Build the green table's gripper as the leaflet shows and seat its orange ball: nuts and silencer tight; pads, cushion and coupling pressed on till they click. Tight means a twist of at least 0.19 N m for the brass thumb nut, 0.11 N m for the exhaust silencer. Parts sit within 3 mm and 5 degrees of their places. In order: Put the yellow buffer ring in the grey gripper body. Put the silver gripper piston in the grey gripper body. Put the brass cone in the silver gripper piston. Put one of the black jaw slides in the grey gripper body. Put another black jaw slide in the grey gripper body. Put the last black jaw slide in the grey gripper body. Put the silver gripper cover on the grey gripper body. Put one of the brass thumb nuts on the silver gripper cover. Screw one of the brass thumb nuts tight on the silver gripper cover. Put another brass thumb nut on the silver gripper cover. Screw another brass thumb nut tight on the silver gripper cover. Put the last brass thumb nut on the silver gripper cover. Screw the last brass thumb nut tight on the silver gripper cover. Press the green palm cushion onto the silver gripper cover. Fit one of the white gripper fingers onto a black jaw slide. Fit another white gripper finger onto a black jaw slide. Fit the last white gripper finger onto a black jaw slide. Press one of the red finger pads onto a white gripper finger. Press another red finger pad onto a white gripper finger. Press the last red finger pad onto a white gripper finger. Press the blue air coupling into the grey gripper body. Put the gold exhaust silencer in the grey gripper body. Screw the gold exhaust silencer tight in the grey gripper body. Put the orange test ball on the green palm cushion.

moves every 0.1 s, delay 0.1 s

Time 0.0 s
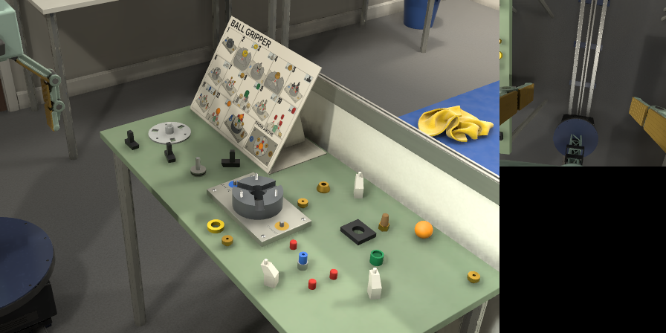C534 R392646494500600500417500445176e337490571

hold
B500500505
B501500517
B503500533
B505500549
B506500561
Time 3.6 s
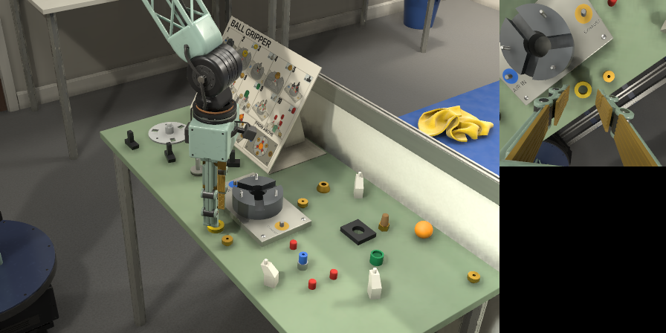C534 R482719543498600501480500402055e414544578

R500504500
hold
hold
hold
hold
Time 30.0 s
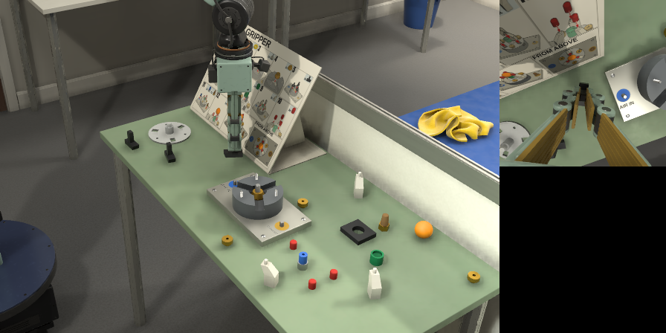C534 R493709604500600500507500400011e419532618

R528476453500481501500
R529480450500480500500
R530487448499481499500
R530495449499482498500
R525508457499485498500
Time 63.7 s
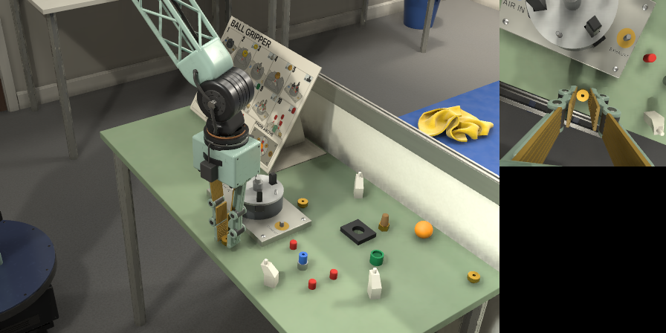C534 R489724528500600500575500434024e416556570

hold
hold
R500490500500496500500
R500479501500491500500
R501470503500481500500
R501470505500471500500
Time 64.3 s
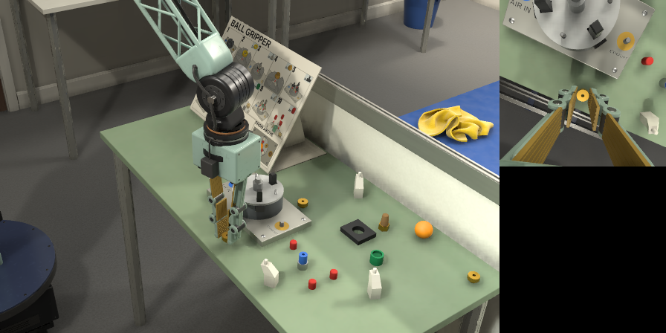C534 R489719528500600500579500438024e415553571

R502472507500466501500
R503476510500465501500
R504481513501466501500
R505484516501466501500
R506487518500465501500
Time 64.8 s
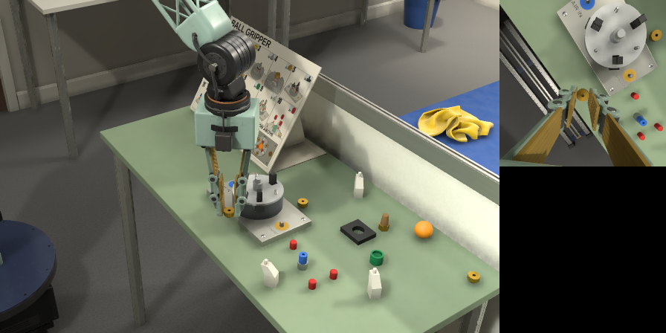C534 R490706533500600499600500493024e412544576

R506489520500465500500
R506493522500466500500
R506494524501466500500
R508497527501466501500
R508500527501467501500
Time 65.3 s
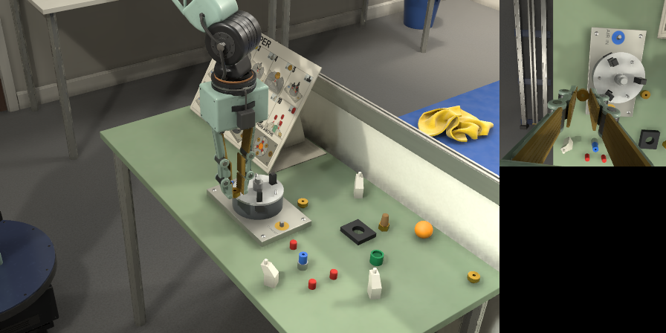C534 R493701544500600499584500554024e413539583

R508507523501476500500
R505512516500486500500
R502509508
hold
R500499500501500499500
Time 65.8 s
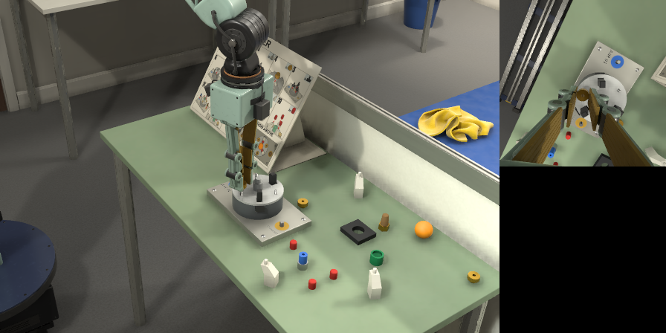C534 R497704554499600499559501581024e416541589

hold
hold
hold
R499502500
R499504500
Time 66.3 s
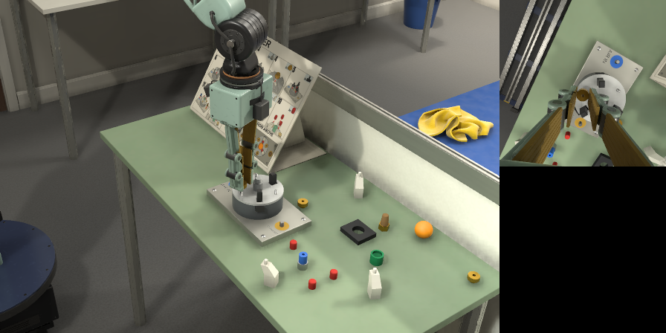C534 R497704554500600500559500581024e416540588

R500505500
R500505500
R500505500
R500505500
R500504500
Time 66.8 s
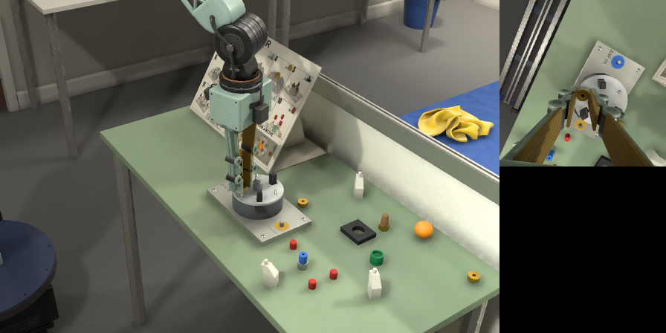C534 R496706554500600500559500581024e416542588

R500504500
hold
hold
R500501500500517500500
R500501500500534500500
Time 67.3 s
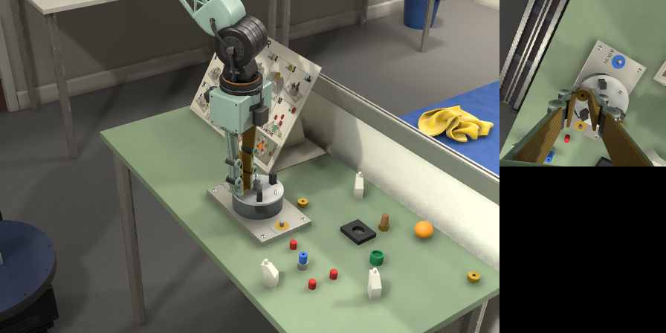C534 R497707554500600500559500581024e417542588

R500500500500542500500
R500500500500543500500
R500500500500543500500
R500500500500542500500
R500500500500541500500
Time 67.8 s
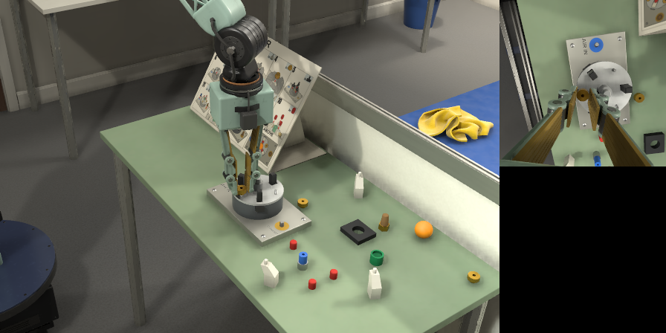C534 R497707554500600500597500523024e417542588

R500500500500542500500
R500500500500542500500
R500500500500542500500
R500500500500542500500
R500500500500542500500
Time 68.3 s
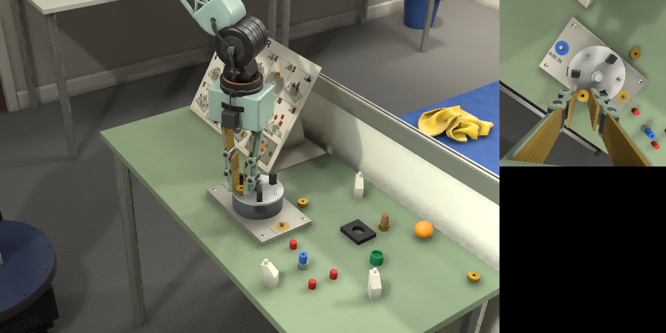C534 R497707554500600500586500449024e417542588

R500500500500542500500
R500500500500542500500
R500500500500542500500
R500500500500542500500
R500500500500542500500
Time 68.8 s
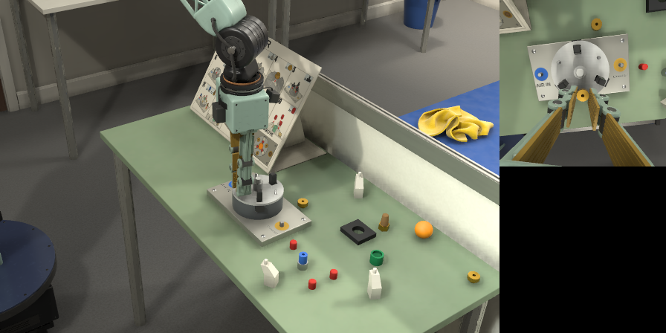C534 R497707554500600500525500403024e417543588

R499500500500542500500
R500500500500542500500
R500500500500542500500
R500500500500542500500
R500500500500542500500
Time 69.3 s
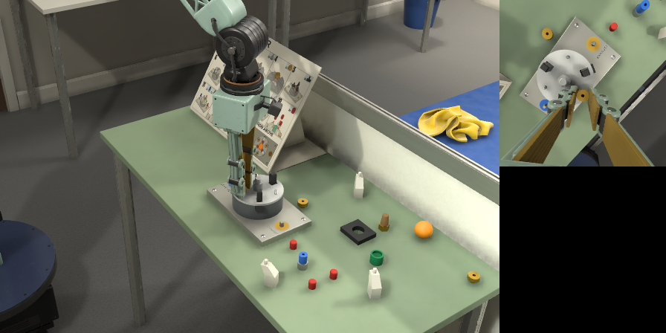C534 R497707554500600500450500413024e417543588

R500500500500542500500
R500500500500542500500
R500500500500542500500
R500500500500542500500
R500500500500542500500
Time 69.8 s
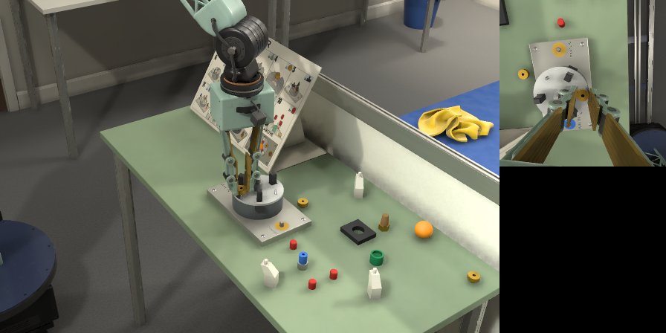C534 R497707554500600500404500473024e417543588

R500500500500542500500
R500500500500542500500
R500500500500542500500
R500500500500542500500
R500500500500542500500
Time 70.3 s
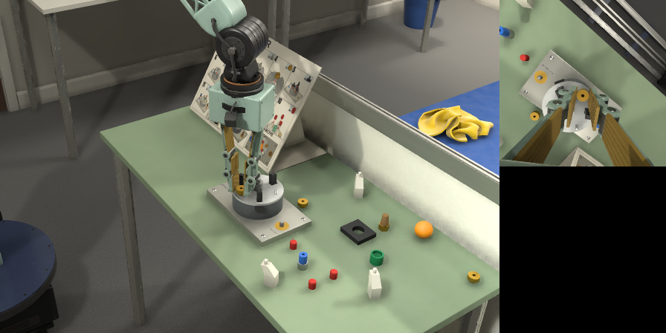C534 R497707554500600500413500549024e417543588

R500500500500542500500
R500500500500542500500
R500500500500542500500
R500500500500542500500
R500500500500542500500
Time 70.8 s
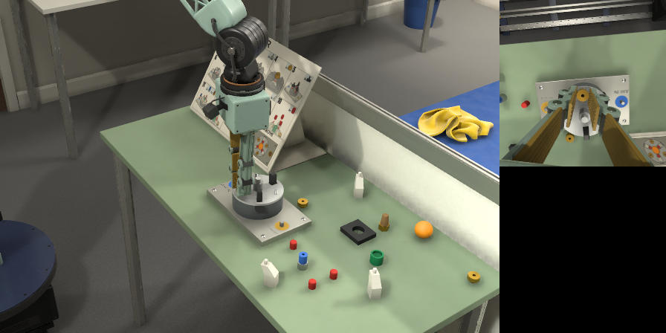C534 R497708554500600500472500596024e417543588

R500500500500534500510
R500500500500517500505
hold
R500500500500500500500
R500500500499491500500
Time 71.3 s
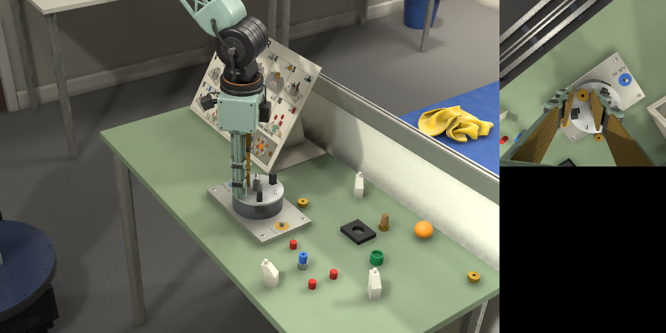C534 R497708554500600500518500598029e417543588

R500500500500474500500
R500500501500461500500
R500500500500458500500
R500500501500458500500
R500500500500458500500
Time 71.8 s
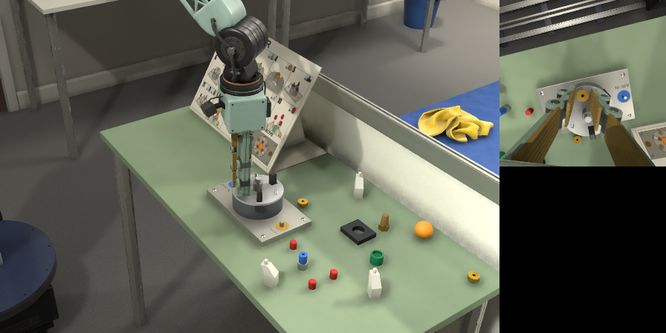C534 R497708554500600500471500596029e417543588

R500500500500457500500
R500500500500458500500
R500500500500458500500
R500500500500458500500
R500500500500458500500
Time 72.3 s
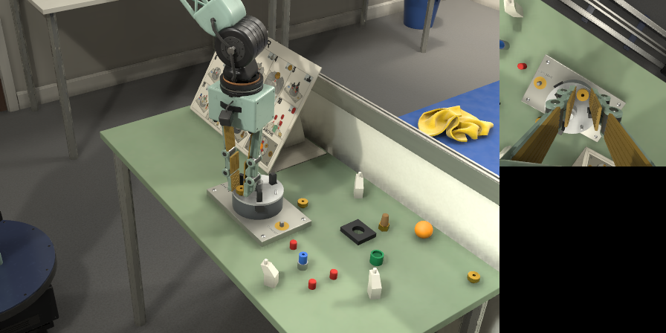C534 R497708554500600500412500547029e417542588

R499500500500458500500
R499500500500458500500
R500500500500458500500
R500500500500458501500
R500500500500458501500
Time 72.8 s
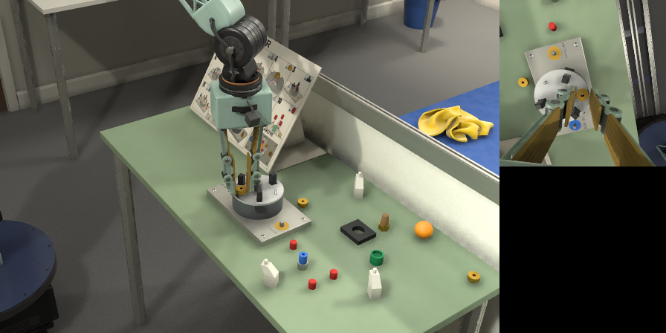C534 R496707554500600500404500472029e417542588

R500500500500458500500
R500500500500458500500
R500500500500458500500
R501500500500458500500
R500500500500458500500
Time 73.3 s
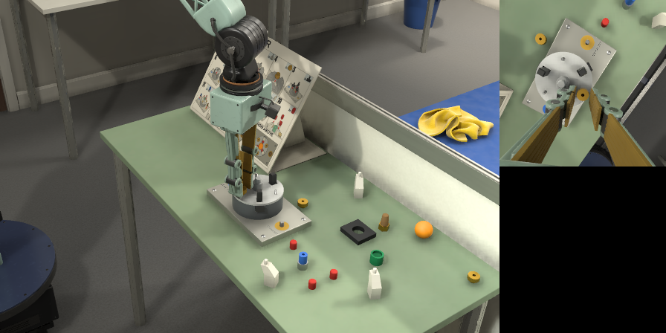C534 R496707554500600500452500412029e417542588

R500500500500458500500
R500500500500458500500
R500500500500458500500
R500500500500458500500
R500499500500458500500
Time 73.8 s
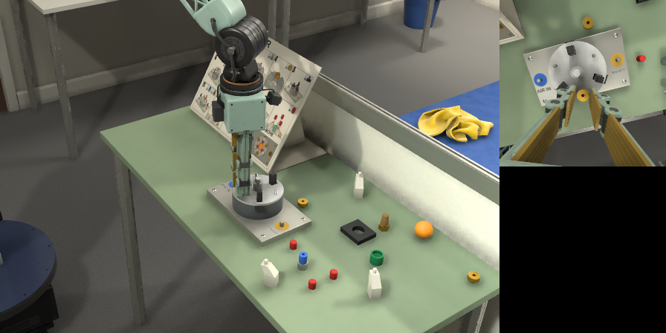C534 R497708554500600500527500404029e417543588

R500500500500458500500
R500500500500458500500
R500500500500458500500
R500500500500458500500
R500500500500458500500
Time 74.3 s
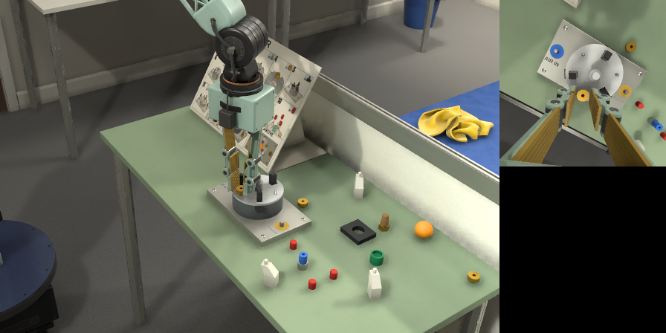C534 R497707554500600500587500451029e417542588

R500500500500458500500
R500500500500458500500
R500500500500458500500
R500500500500458500500
R500500500500458500500
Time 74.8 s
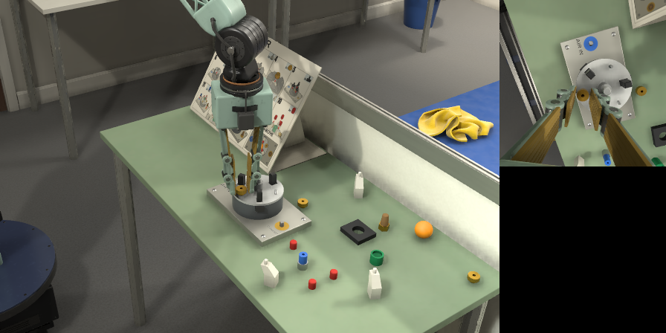C534 R497707554500600500594500533029e417543588

R500499500500458500500
R500500500500461500500
R500500500500476500500
R500500500500491500500
R500500500
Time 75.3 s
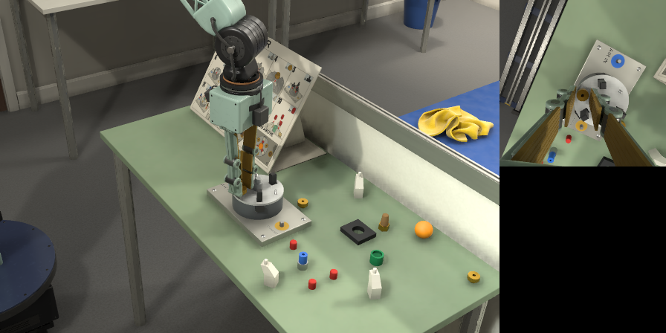C534 R497707554500600500559500581029e417542588

R500500500500501500484
hold
R500500500500500500500
hold
hold
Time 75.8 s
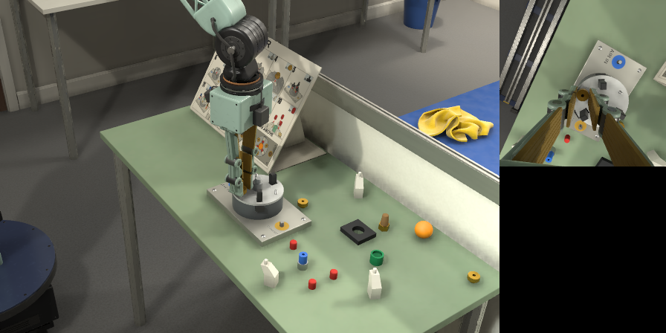C534 R497707554500600500558500581024e417542588

hold
R500500500500517500500
R500500500500535500500
R500500500500542500500
R500500500500542500500
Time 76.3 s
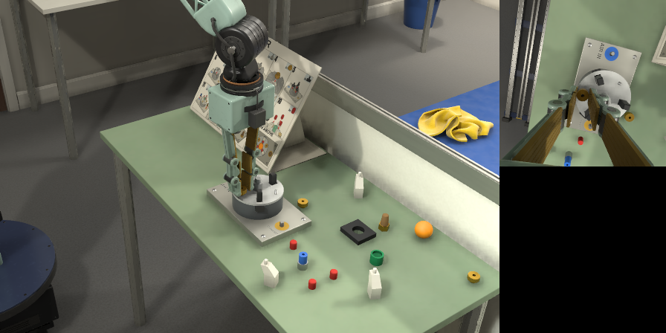C534 R497707554500600500581500558024e417542588

R500500500500542500500
R500500500500542500500
R500500500500542500500
R500500500500542500500
R500500500500542500500
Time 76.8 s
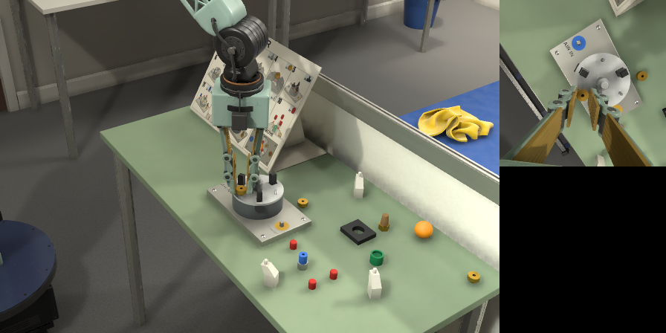C534 R497707554500600500599500485024e417543588

R500500500500542500500
R500500500500542500500
R499500500500542500500
R499500500500542500500
R499500500500542500500
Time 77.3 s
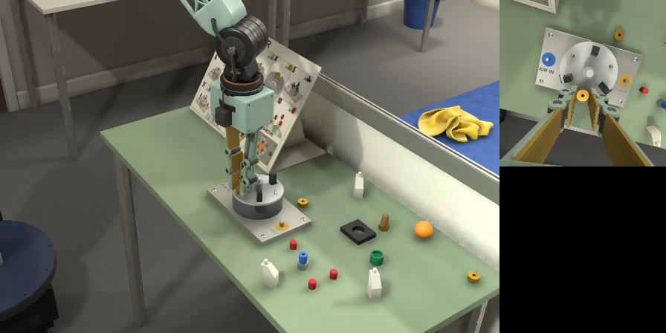C534 R497707554500600500560500420024e417543588

R499500500500542500500
R499500500500542500500
R499500500500542500500
R499500500500542500500
R499500500500542500500
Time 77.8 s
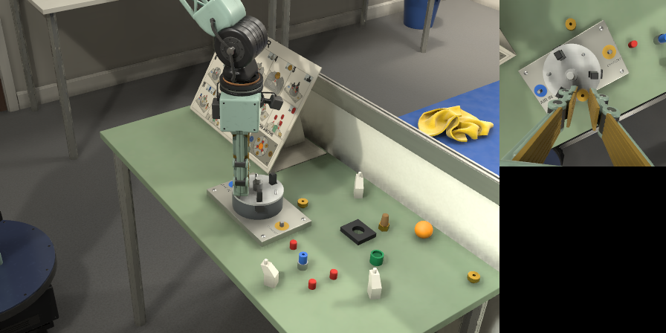C534 R497707554500600500486500401024e417542588

R499500500500543500500
R500500501500543501500
R500500501500542501500
R499500501500542500500
R499500500500542500500
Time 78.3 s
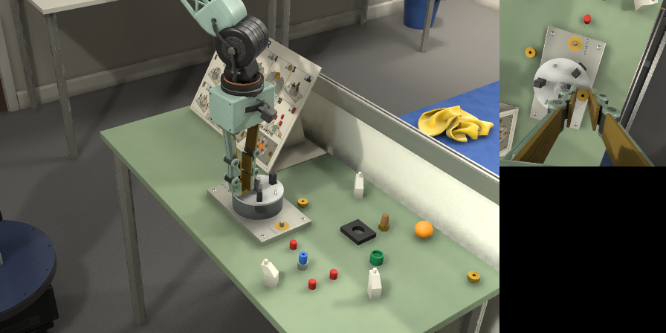C534 R497707554500600500420500439024e417543588

R499500500500542500500
R500500500501542500500
R500500501500542500500
R500500501500542500500
R500500501500542500500
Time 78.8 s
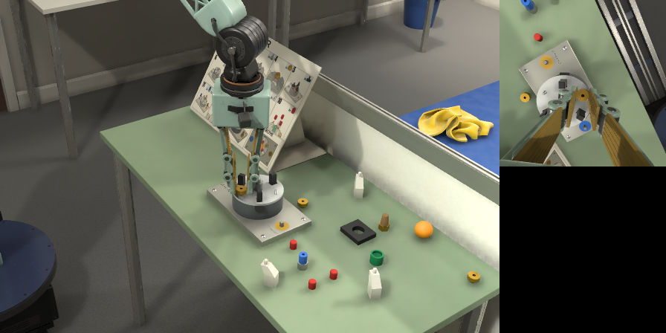C534 R497708554500600499401500513024e417543588

R500500500501542500500
R500500500500542499500
R500500500500542499500
R500500501500542500500
R500500500500542500500
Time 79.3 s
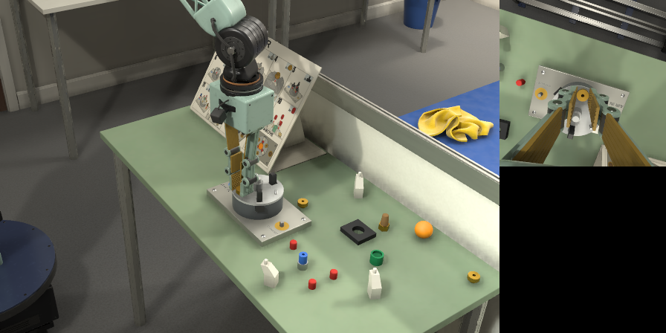C534 R497708554500600500439500579024e417543588

R500500501500542500500
R500500500500542499500
R500500500500542499500
R500500500500533500510
R500500500500516501505
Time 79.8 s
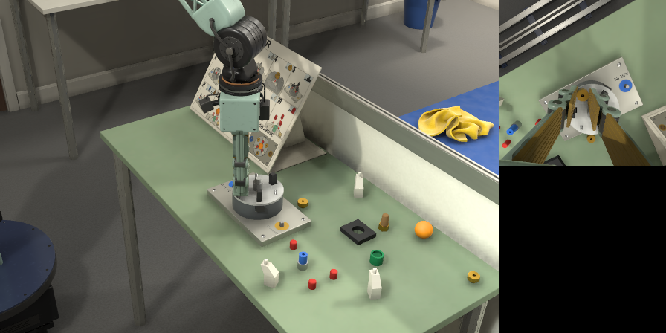C534 R496708554500600500511500599024e417542588

hold
hold
R500500500500490499500
R500500500500474500500
R500499500500462500500
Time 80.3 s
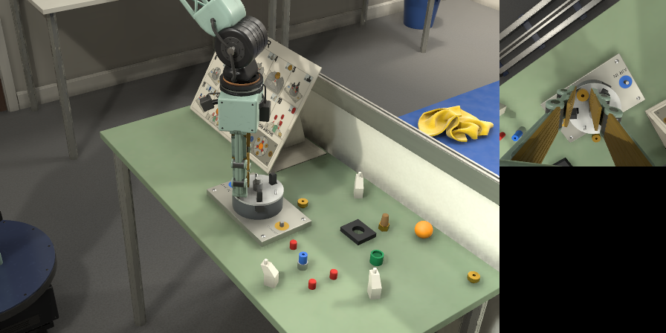C534 R496708554500600500508500600029e417543588

R501500501500458500500
R500500500500458500500
R500500500500458500500
R500500500500458500500
R500500500500458500500
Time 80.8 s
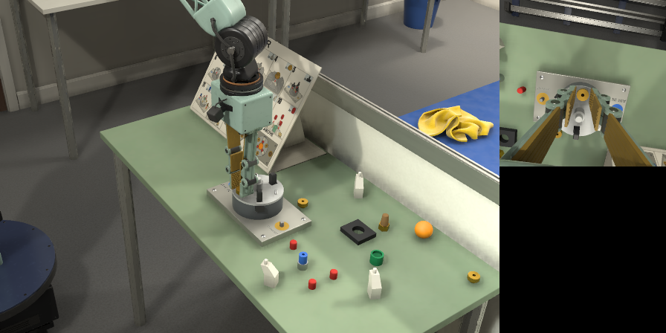C534 R497708554500600500437500577029e417542588

R500500500500458500500
R499500500500458501500
R499500500500458501500
R500501500500458500500
R501500500500458500500
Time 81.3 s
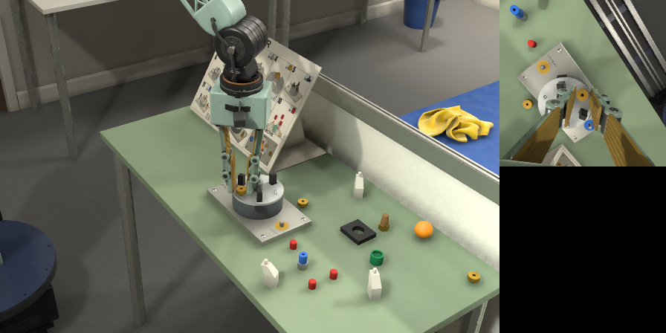C534 R496708554500600500401500511029e417542588

R500499500500458500500
R500500500500458500500
R500501500500458500500
R500500500500458500500
R500500500500458500500
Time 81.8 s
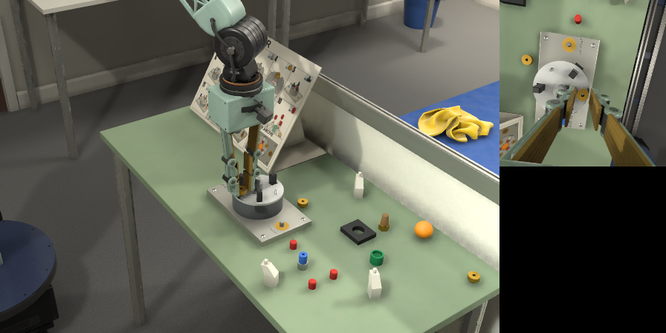C534 R497708554500600500422500438029e417542588

R500499500500458500500
R500500500500458500500
R500500500500458500500
R500500500500458500500
R500500500500458500500
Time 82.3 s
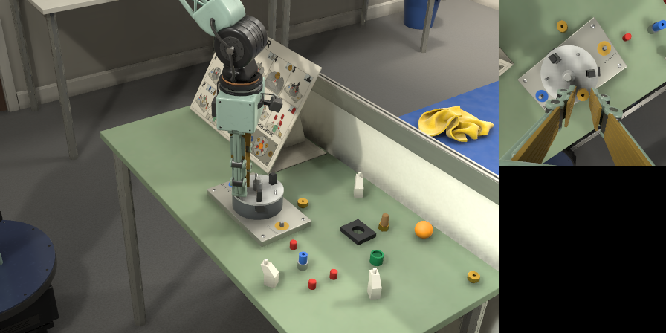C534 R497707554500600500488500401029e417542588

R500500500500458500500
R500500500500458500500
R500500500500458500500
R500500500499458500500
R500500500499458500500
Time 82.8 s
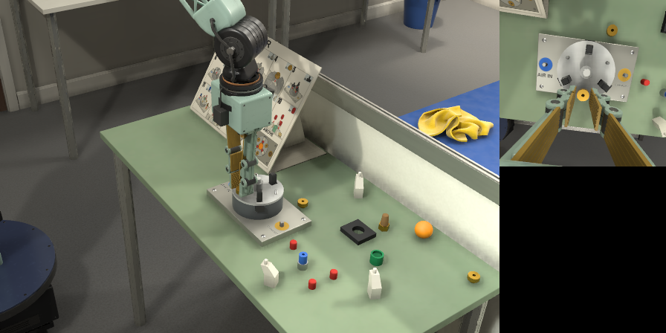C534 R497707554500600500561500421029e417542588

R500500500500458500500
R500500500500458500500
R500500500500458500500
R500500500500458500500
R500500500500458500500
